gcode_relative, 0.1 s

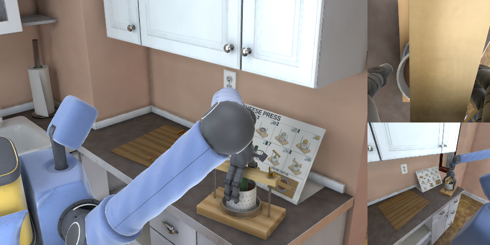R 628 -190 1027, 0 1 -100, -90 -44 0, 120, tips 0 -76 177, 15 66 178, -15 66 179. Base. Camera -135 -1251 1826, 42 82 -39, 88 -46 -3

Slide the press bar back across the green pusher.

G91 G1 X-1.1 Y-0.6 Z7.9 A0.0 B0.0 C0.0 S124.6
